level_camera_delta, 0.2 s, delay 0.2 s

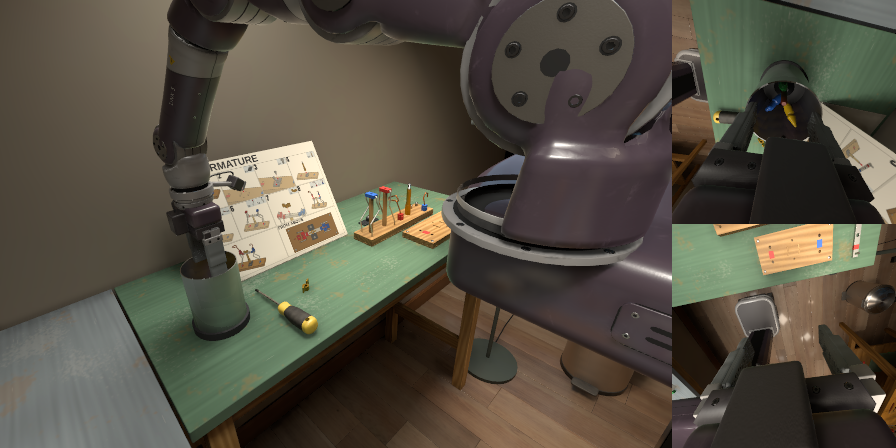R 341 116 775, 0 100 0, 74 0 67, 94. L -252 325 533, 0 100 0, -68 0 74, 73. Base. Camera 466, -2 43 90, 100 4 0

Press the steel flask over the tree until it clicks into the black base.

R498500501500500500500 L500496500500500500504 B500500500
